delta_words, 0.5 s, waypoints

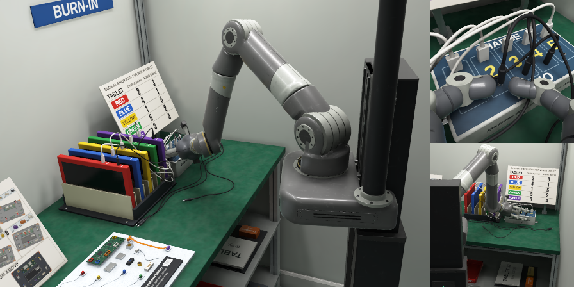R -197 765 1638, -50 42 76, 83 -2 55, 13, tips 0 -19 158, 30 125 157, 0 17 160, -30 125 157. Base. Camera 854, -2 41 91, 100 6 0

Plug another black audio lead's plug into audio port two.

R left 6 down 9 away 9 tipaway 0 open 1t500500500i500500500m500501500r500500500 B500500500
